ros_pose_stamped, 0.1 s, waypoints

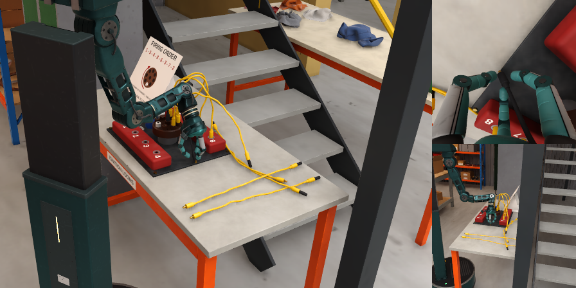R 414 -176 904, 0 -7 -100, 43 90 -6, 30, tips 0 -24 152, 20 12 152, -20 12 153. Base. Camera -1161 -924 1952, 80 34 -50, 42 -91 6
pose: {position: {x: 0.4140, y: -0.1757, z: 0.9040}, orientation: {x: 0.222, y: 0.975, z: -0.032, w: 0.007}}
gripper: {position: 0.0305}
thumb: {thumb_x: 0.0000, thumb_y: -0.0237, thumb_z: 0.1521}
index: {index_x: 0.0203, index_y: 0.0117, index_z: 0.1522}
middle: {middle_x: -0.0203, middle_y: 0.0117, middle_z: 0.1526}
base: {forward: 0.0000, left: 0.0000, turn_left: 0.000}

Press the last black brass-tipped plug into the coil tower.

pose: {position: {x: 0.4136, y: -0.1749, z: 0.9036}, orientation: {x: 0.219, y: 0.975, z: -0.032, w: 0.010}}
gripper: {position: 0.0306}
index: {index_x: 0.0202, index_y: 0.0121, index_z: 0.1522}
middle: {middle_x: -0.0202, middle_y: 0.0121, middle_z: 0.1525}
base: {forward: 0.0005, left: 0.0000, turn_left: 0.001}
